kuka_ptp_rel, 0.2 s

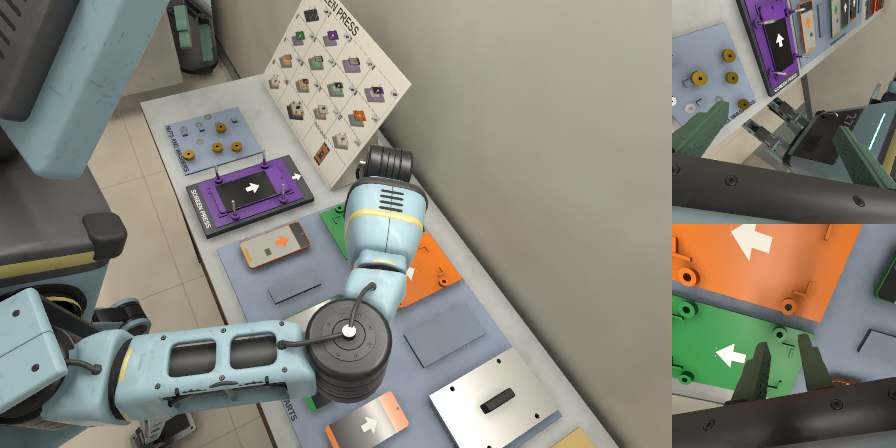R joints 126 35 -99 82 -84 86 114, 588 -216 911, 0 0 -100, -93 -38 1, 30. L joints 127 58 -85 85 142 -95 -4, 485 263 1069, -30 -69 -66, -50 -48 72, 110. Torso joints 379. Base. Camera 219 -501 1631, 39 39 -83, 81 -58 10

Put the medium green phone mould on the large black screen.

R: PTP_REL {A1 -0.48, A2 -0.28, A3 -0.09, A4 -0.27, A5 -0.31, A6 -0.42, A7 0.03}
R: GRIP(27.0)
